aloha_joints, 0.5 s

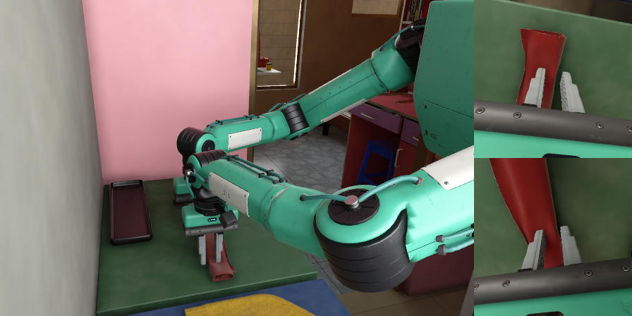R joints 44 34 -53 88 54 -94 122, 613 -238 785, 0 1 -100, 99 13 0, 22. L joints 64 1 -85 68 64 -84 -15, 593 -92 785, 0 0 -100, 99 13 0, 22. Torso joints 655. Base. Camera 642 596 1287, -14 -92 -37, -99 14 2
[1.119, 0.025, -1.489, 1.192, 1.125, -1.467, -0.265, 0.20, 0.776, 0.602, -0.933, 1.530, 0.944, -1.635, 2.131, 0.20, 0.655, 0.000, 0.000, 0.000]

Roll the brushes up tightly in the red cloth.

[1.163, 0.118, -1.481, 1.364, 1.158, -1.517, -0.199, 0.23, 0.830, 0.572, -0.944, 1.514, 0.956, -1.665, 2.147, 0.24, 0.655, 0.000, 0.000, 0.000]
